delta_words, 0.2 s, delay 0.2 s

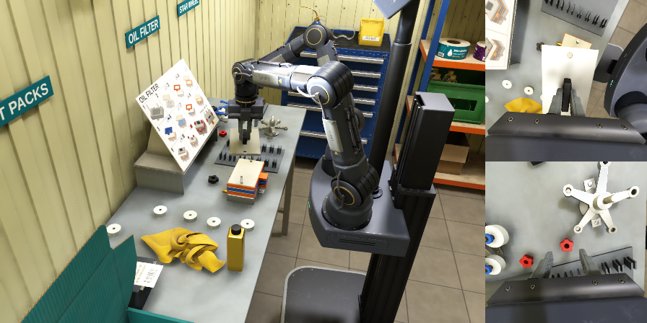R 44 837 1638, 0 100 0, 90 0 -44, 52. L 17 665 1203, 0 100 0, 100 0 1, 14. Base. Camera 918, 1 54 84, 100 -2 0

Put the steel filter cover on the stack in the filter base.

R right 0 tipaway 0 L right 10 down 81 away 37 cw 12 close 14
